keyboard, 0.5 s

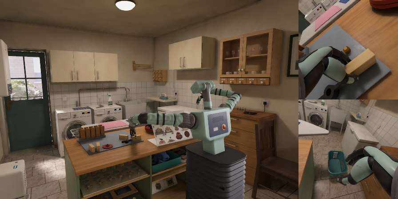R 547 303 2017, -40 91 4, 7 -1 100, 43, tips 12 11 105, 18 67 106, 3 67 105. L -150 567 1657, 25 97 -1, 52 -14 -84, 36, tips 13 -15 104, 18 -63 106, 4 -64 105. Base. Camera 1474, 0 12 99, 100 1 0

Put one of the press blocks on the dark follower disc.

L> x27 thumb 0 -8 -1 index 0 8 -1 middle 0 7 0
